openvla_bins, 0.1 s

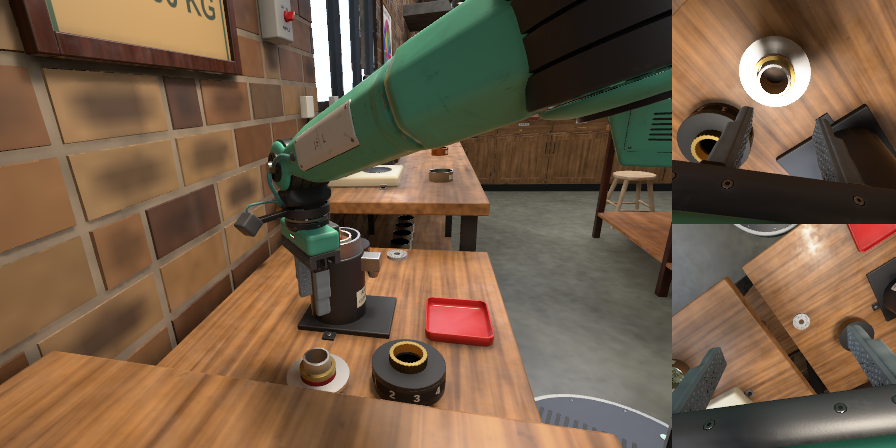R 292 -333 821, 7 95 31, -61 29 -74, 110. L -35 114 566, 6 95 32, -47 -25 85, 54. Camera 429, -6 -95 -32

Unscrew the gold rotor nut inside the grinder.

128 128 128 128 128 128 255 130 110 134 130 155 137 126
